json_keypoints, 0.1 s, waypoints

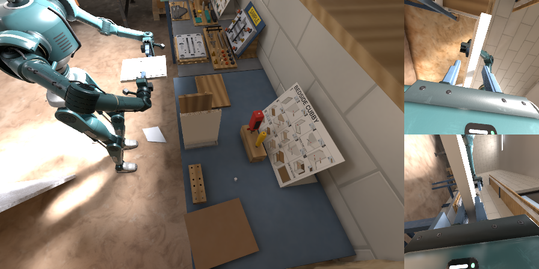R 423 -70 1029, 0 100 -2, -1 2 100, 16. L 445 86 1026, 0 -100 2, -1 2 100, 50. Base. Camera 605 -909 1712, 9 53 -85, 99 -15 1
{"right": {"points": [422.8, -189.5, 1032.0, 423.1, -69.9, 1011.5, 422.6, -69.1, 1047.3]}, "left": {"points": [444.9, 206.2, 1023.2, 444.6, 87.0, 1060.9, 445.4, 85.4, 990.7]}, "base": [0.0, 0.0, 0.000]}

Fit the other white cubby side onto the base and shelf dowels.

{"right": {"points": [423.6, -190.0, 1031.7, 423.0, -70.1, 1020.0, 422.5, -69.8, 1040.0]}, "left": {"points": [444.8, 179.7, 1027.2, 444.9, 59.5, 1061.6, 445.3, 59.8, 991.5]}, "base": [0.3, 0.1, 0.000]}
